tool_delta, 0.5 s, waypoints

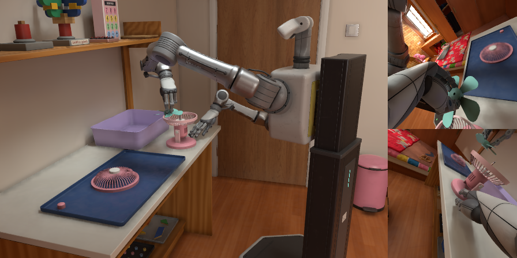R 65 594 1738, -5 100 -3, -74 -5 -67, 40, tips 30 105 101, 29 155 104, 4 166 109, -19 157 105. L -129 379 1508, 4 100 -6, -30 7 95, 27, tips 15 -27 134, 26 -70 135, 7 -70 135, -11 -46 60. Base. Camera 594, -1 30 95, 100 3 0

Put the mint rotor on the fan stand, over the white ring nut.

R500498506506501500485t500499501m499488512r501499500 L421595504499500501485t500481495i499508497m499510496r500501501 B500500500
